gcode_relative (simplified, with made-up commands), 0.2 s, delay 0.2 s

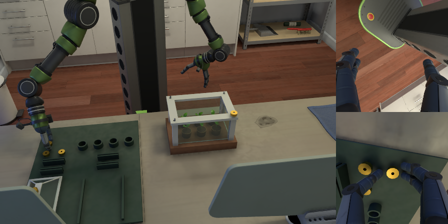R 231 -618 775, 0 0 -100, -98 17 0, 36, tips 0 -27 145, 12 26 147, -12 26 147. L 78 217 704, -28 -19 -94, -77 -53 34, 126, tips 0 75 145, 12 -74 147, -12 -74 147. Base. Camera 1252 -646 1640, -67 39 -63, 52 85 -3

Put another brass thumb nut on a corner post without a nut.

T1 G91 G1 X0.1 Y-0.1 Z-0.7 A0.0 B0.0 C0.0 S16.9
T1 M100 (thumb) 0.0 2.2 -2.0
T1 M100 (index) 0.0 -0.1 -0.7
T1 M100 (middle) 0.0 0.0 -0.7
